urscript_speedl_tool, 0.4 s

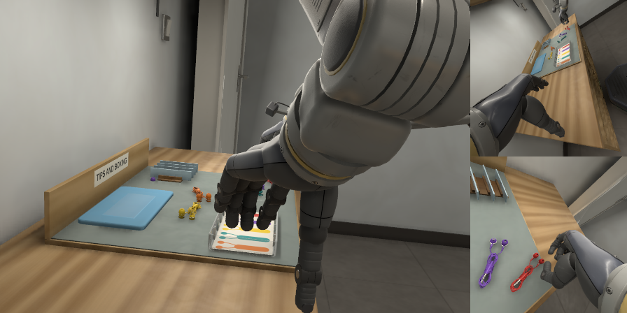R 117 269 1184, -2 100 2, -54 -2 84, 8, tips 17 31 106, 18 63 108, 6 43 74, -10 41 66, -21 39 60. L 53 168 384, -6 98 19, 30 20 -93, 96, tips 15 12 123, 21 -106 124, 4 -106 125, -13 -107 122, -28 -104 102. Base. Camera 313, 2 21 98, 100 -8 0

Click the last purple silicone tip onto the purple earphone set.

speedl(in_tool([-0.001, 0.000, -0.006, 0.00, 0.00, 0.00]), a=5) # right
rq_move(234) # right
set_thumb([0.005, 0.003, 0.000]) # right
set_index([-0.001, 0.005, 0.003]) # right
set_middle([0.000, 0.000, 0.003]) # right
set_ring([0.000, 0.000, 0.000]) # right
set_little([0.000, 0.000, 0.000]) # right
speedl(in_tool([0.000, 0.000, 0.000, 0.00, 0.00, 0.00]), a=5) # left
rq_move(0) # left
set_thumb([0.000, 0.000, 0.000]) # left
set_index([0.000, 0.000, 0.000]) # left
set_middle([0.000, 0.000, 0.000]) # left
set_ring([0.000, 0.000, 0.000]) # left
set_little([0.000, 0.000, 0.000]) # left
set_base([0.000, 0.000, 0.000])
